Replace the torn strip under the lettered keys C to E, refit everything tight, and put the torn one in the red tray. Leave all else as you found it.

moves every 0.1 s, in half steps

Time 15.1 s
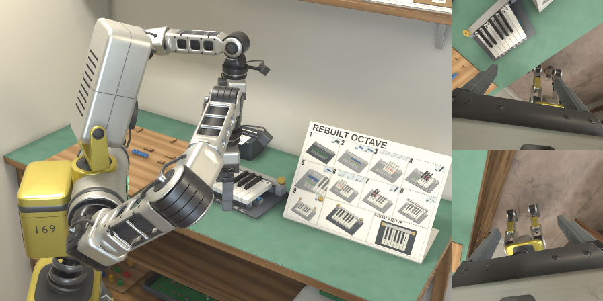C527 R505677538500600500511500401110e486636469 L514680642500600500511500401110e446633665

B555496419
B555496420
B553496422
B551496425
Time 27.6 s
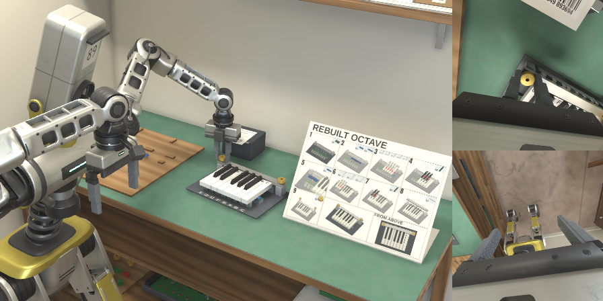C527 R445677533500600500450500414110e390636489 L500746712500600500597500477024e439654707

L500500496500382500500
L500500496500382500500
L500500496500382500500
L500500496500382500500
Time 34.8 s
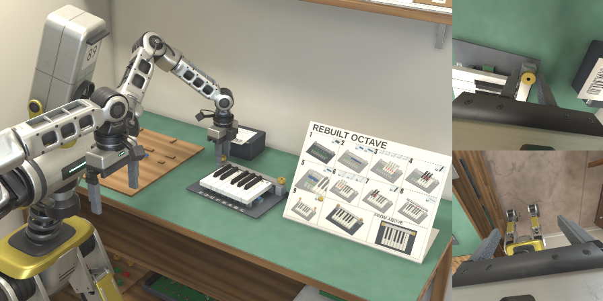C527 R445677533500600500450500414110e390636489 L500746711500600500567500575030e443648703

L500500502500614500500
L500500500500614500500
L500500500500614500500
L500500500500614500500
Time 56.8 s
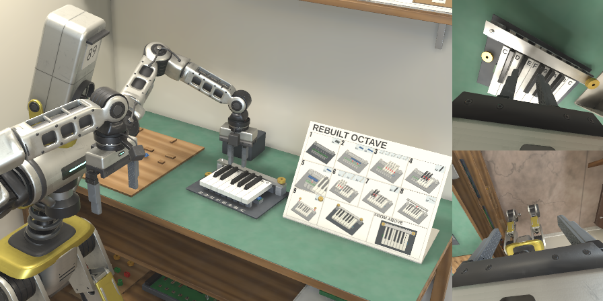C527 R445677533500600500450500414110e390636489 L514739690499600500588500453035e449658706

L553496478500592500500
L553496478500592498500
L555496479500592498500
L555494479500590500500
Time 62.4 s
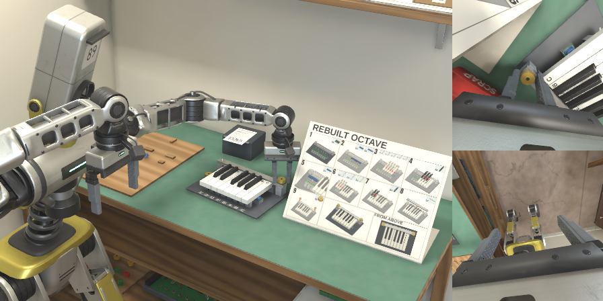C527 R445677533500600500450500414110e390636489 L548746677503600497401504516031e476693696

L500500500504616496500
L500500500504616496500
L500500500504618496500
L500500500504610496500
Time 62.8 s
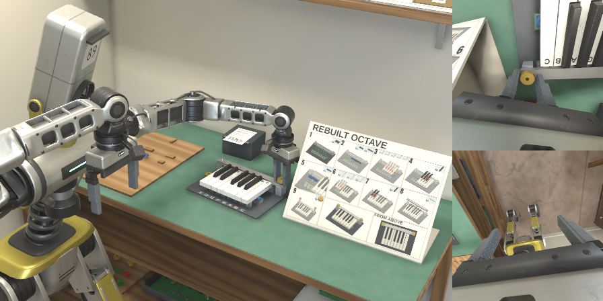C527 R445677533500600500450500414110e390636489 L548746677504600497441504580031e476693696

L500500500502568498500
hold
hold
L500500500500500500500
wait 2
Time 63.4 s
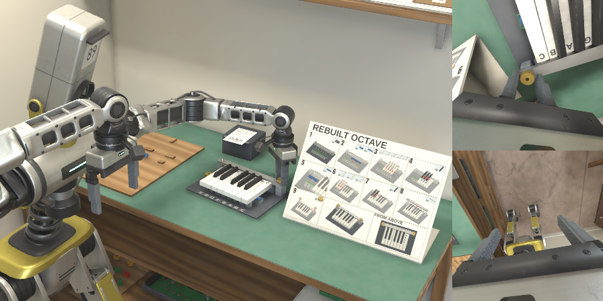C527 R445677533500600500450500414110e390636489 L548746677504600497468504595031e476693696

L500500500498450502469
L500498500496400502500
L500500500496384504500
L500500500496384504500
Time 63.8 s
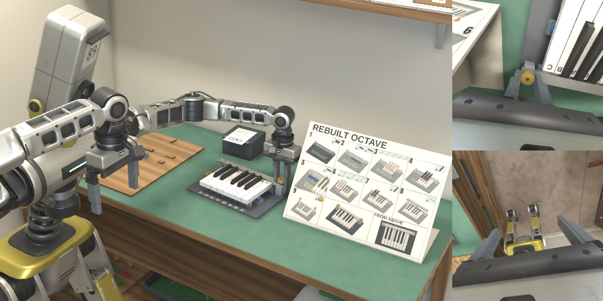C527 R445677533500600500450500414110e390636489 L548746676504600497421504561025e476693696

L500500500494382504500
L500500500494382502500
L500500500496382504500e498492502
L500500500496382504500
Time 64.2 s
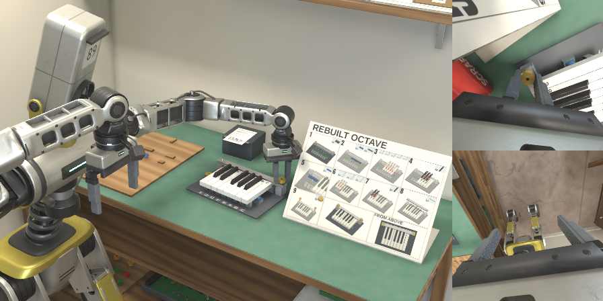C527 R445677533500600500450500414110e390636489 L548746676504600497403503476025e476692696

L500500500496382504500
L500500500496384504500
L500500500494384504500
L500500500494382504500
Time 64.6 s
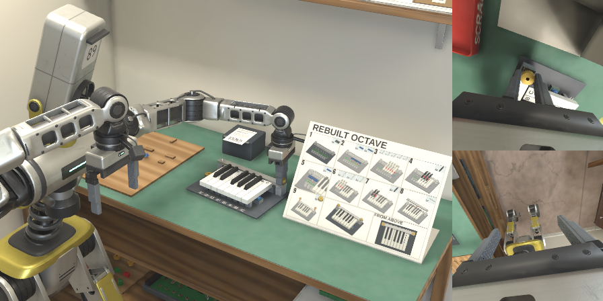C527 R445677533500600500450500414110e390636489 L548746676504600498468499405025e476692697

L500500500494382504500
L500498500494382504500
L500500500492382504500
L500500500492382504500
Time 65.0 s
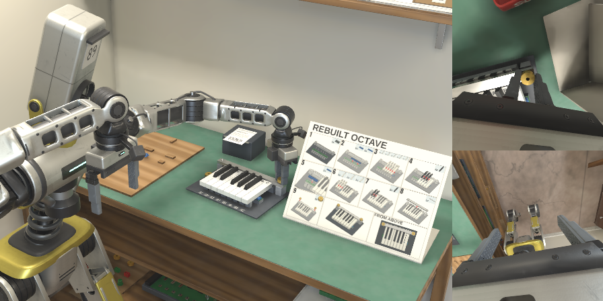C527 R445677533500600500450500414110e390636489 L548746676504600498554496416025e476693696

L500500500492382504500
L500500500494384502500
L500500500494384502500
L500500500494390502500
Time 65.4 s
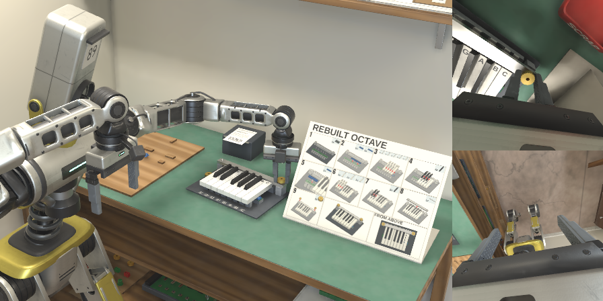C527 R446677533500600500450500414110e390636489 L548746676503600497599496488025e476693696

L500500500496432502500
L500500500500476500500
hold
hold
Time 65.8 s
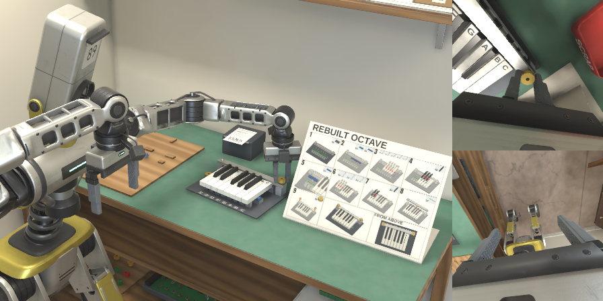C527 R445677533500600500450500414110e390636489 L548746676504600497600497508025e476693696

L500500500502550498510
L500500500504600496506
L500500500504616496500
L500498502504616496500
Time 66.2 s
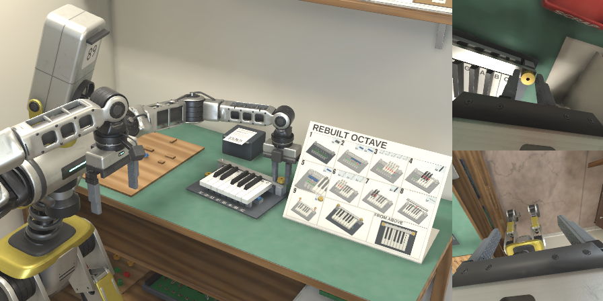C527 R445677533500600500450500414110e390636489 L548746676504600497587495451031e476693696

L502500500504618496500
L500500500504618496500
L500500500504618496500
L500500500504618496500
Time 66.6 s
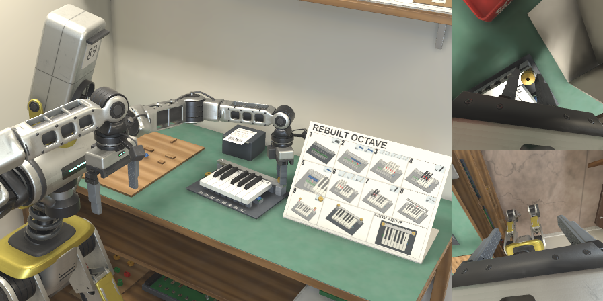C527 R445677533500600500450500414110e390636489 L548746677504600497505497400031e476693696

L500500500504616496500e500492502
L500500500504616496500
L500498500504618496500
L500500500504618496500
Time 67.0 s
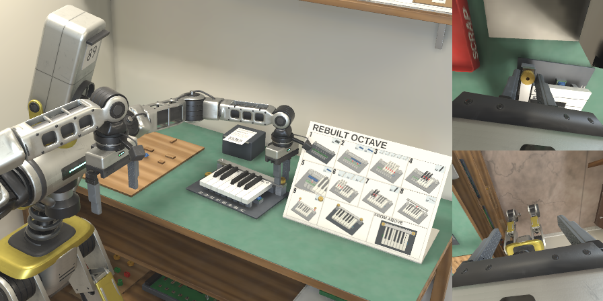C527 R445677533500600500450500414110e390636489 L548746677504600497426501433031e476692697

L500500500504616496500
L500500500504616496500
L500500500506618496500
L500502500506618496500
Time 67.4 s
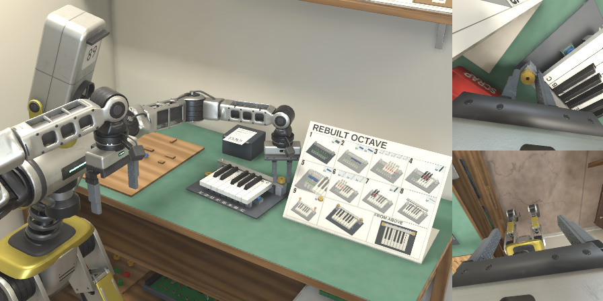C527 R445677533500600500450500414110e390636489 L548746677504600497401504515031e476693696

L500500500504618496500
L500500500504618496500
L500500500504616496500
L500500500504608496500
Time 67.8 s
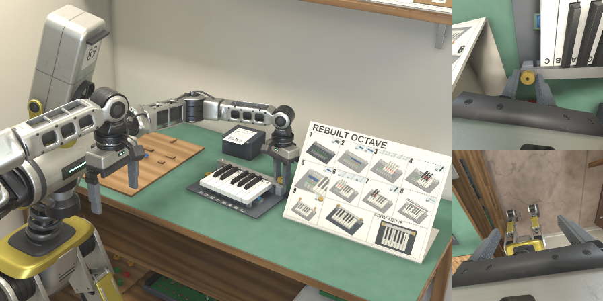C527 R445677533500600500450500414110e390636489 L548746677504600497449505586031e476693696

L500500500502568498500
L500500500500524500500
L500500500500504500500
hold
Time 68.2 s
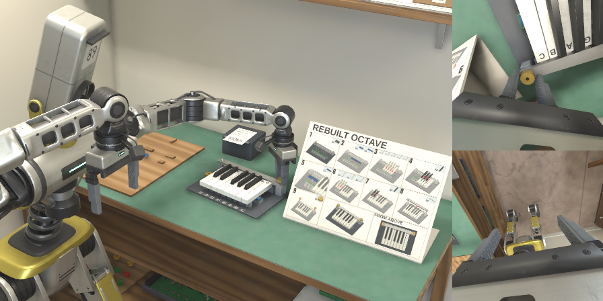C527 R445677533500600500450500414110e390636489 L548746677504600497468504595031e476693696

L500500500500492500469
L500500500498450502500
L500500500496406504500
L500500500496386504500
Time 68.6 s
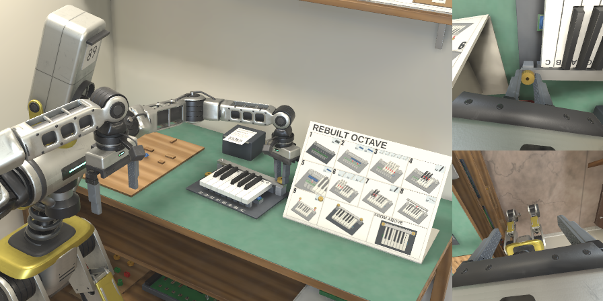C527 R445677533500600500450500414110e390636489 L548746677503600497428505569023e476693696

L500500500496382504500
L500500500496382504500
L500500500494382502500e498490504
L500500500494382502500
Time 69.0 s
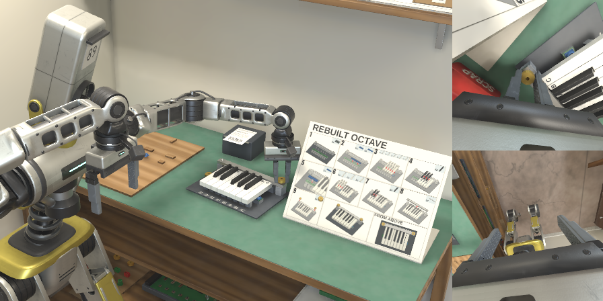C527 R445677533500600500450500414110e390636489 L548746677504600497401503487023e476693696

L500500500494384504500
L500500500496384504500
L500500500496382504500
L500500500494382504500
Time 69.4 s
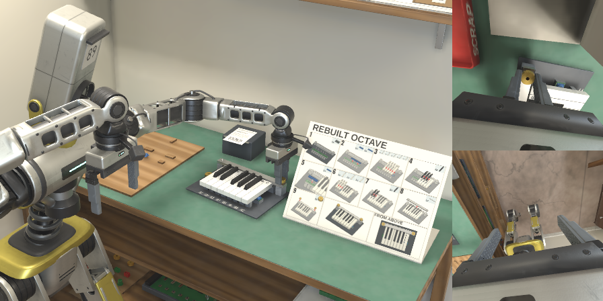C527 R445677533500600500450500414110e390636489 L548746677504600498448500415023e476692697

L500500500494382506500
L500500500494382506500
L500500500494382504500
L500500500494382504500
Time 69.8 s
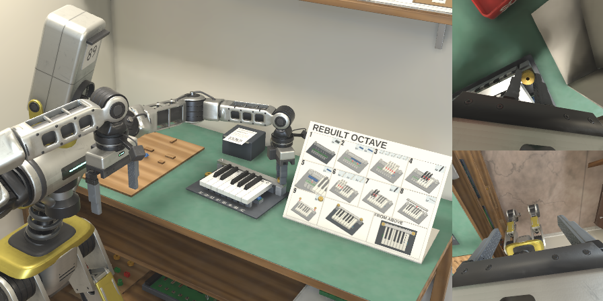C527 R445677533500600500450500414110e390636489 L548746676504600498523498403023e476693696

L500500500492382502500
L500500500492382502500
L500500500494384502500
L500500500494384502500
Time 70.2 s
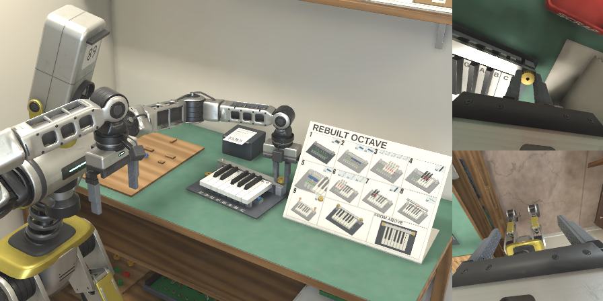C527 R446677533500600500450500414110e390636489 L548746676504600498594496467023e476693696

L500500500494390502500
L500500502496432502500
L500500502498476500500
hold
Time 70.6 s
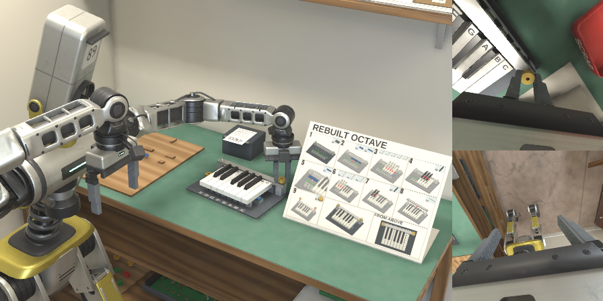C527 R445677533500600500450500414110e390636489 L548746676504600497600497508023e476694696

hold
L500500502502550498510
L500500502502600496508
L500500500502616496500e500492502
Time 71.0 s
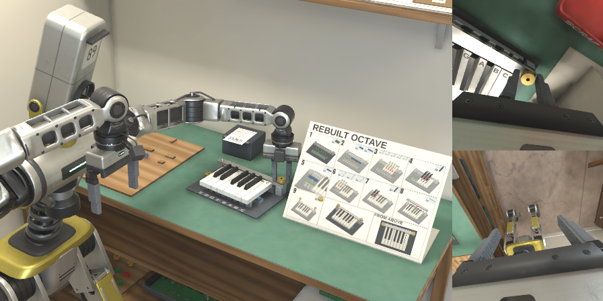C527 R445677533500600500450500414110e390636489 L548746677504600497592495461031e476694696

L500500498504618496500
L502500498504618496500
L500500500504618496500
L500500500504618496500
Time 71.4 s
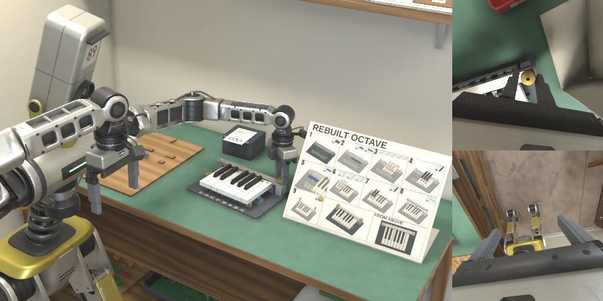C527 R445677533500600500450500414110e390636489 L548746677504600497527496404031e476693696

L500500500504616496500
L500500498504616496500
L500500500504618496500
L500500500504618496500
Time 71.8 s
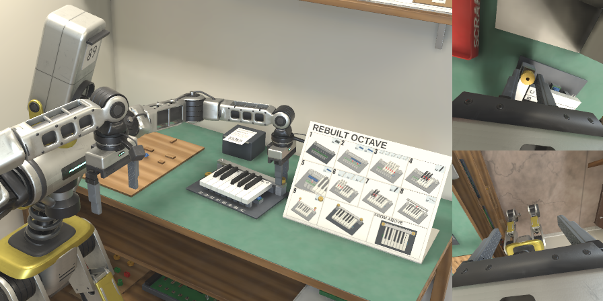C527 R445677533500600500450500414110e390636489 L548746677504600497442500418031e476693696

L500500500504616496500
L500500500504618496500
L500500500504618496500
L500500500504616496500
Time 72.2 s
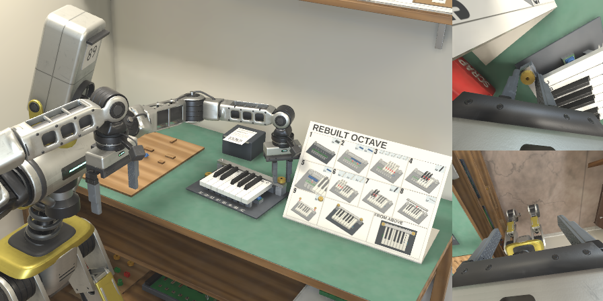C527 R445677533500600500450500414110e390636489 L548746677504600497400503493031e476693696

L500500500504616496500
L500500500504618496500
L500500500504618496500
L500500500504618496500
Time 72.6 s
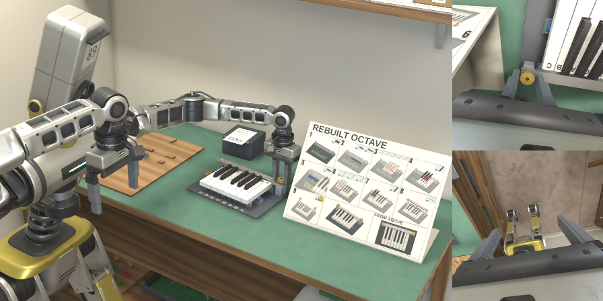C527 R445677533500600500450500414110e390636489 L548746677503600497424505565031e476693696

L500500500504610496500
L500500500502568496500
hold
hold
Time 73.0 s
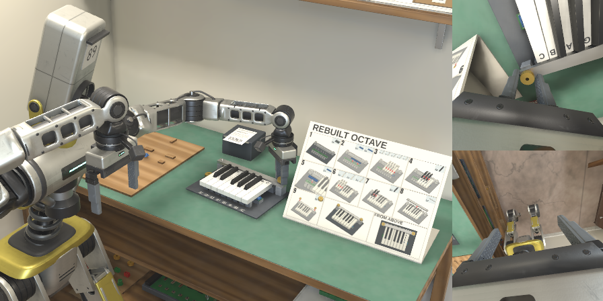C527 R445677533500600500450500414110e390636489 L548746677504600497468505595031e476693697

hold
L500500500498450502469e502494500
L500500500498402504500
L500498502496384504500
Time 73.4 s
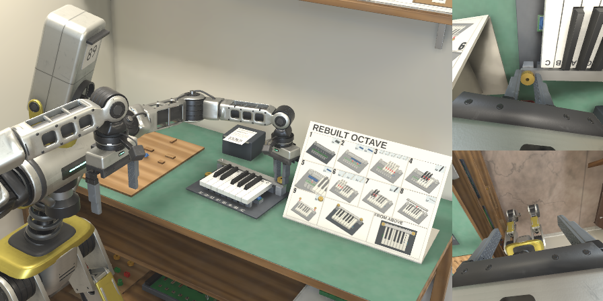C527 R445677533500600500450500414110e390636489 L548746676504600497436505577025e476692696

L500498502496382504500
L500498500496382504500
L500498502496382504500
L500498502496382504500
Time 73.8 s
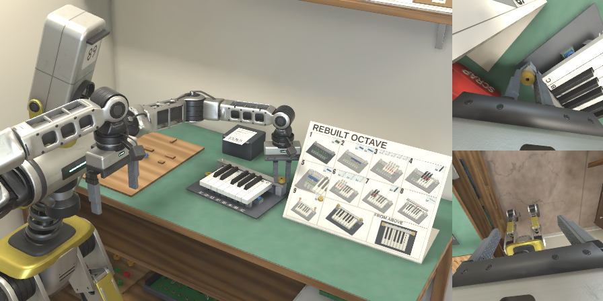C527 R445677533500600500450500414110e390636489 L548746676504600497401503487025e476693696

L500498502496382504500
L500498502496384504500
L500500502496384504500
L500500502496382504500
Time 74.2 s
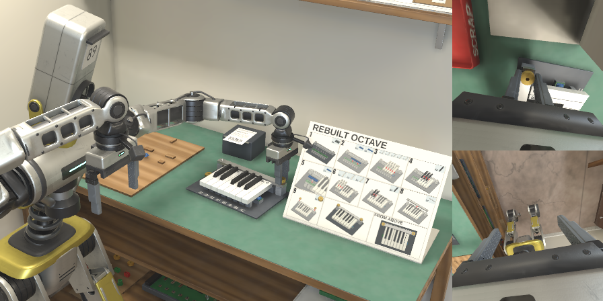C527 R445677533500600500450500414110e390636489 L548746676504600497447500415025e476693696

L500500500494382504500
L500500500494382504500
L500498500494382504500
L500498500494382504500e502494500
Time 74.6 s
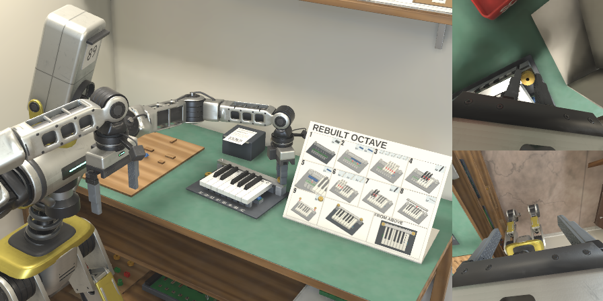C527 R446677533500600500450500414110e390636489 L548746677504600499534497406025e476693696

L500500500492382504500
L500498500492384502500
L500498500494384502500
L500498500494382502500
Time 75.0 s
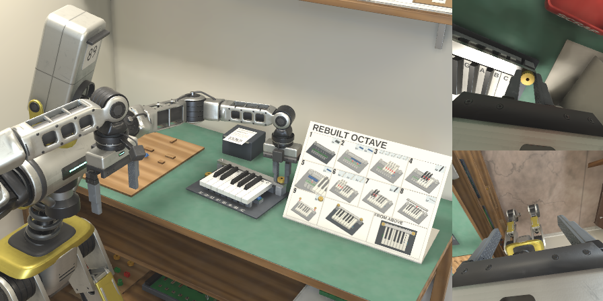C527 R446677533500600500450500414110e390636489 L548746677503600498594496467025e476693696

L500498500494390502500
L500500500496432502500
L500500500498476500500
hold
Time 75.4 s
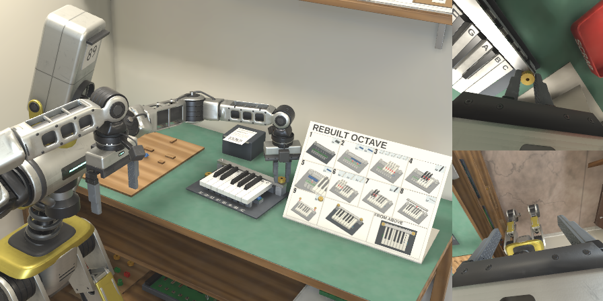C527 R445677533500600500450500414110e390636489 L548746677503600497600497508025e476693696

hold
L500500500502550498510
L500500500504600496506
L500500500504616496500
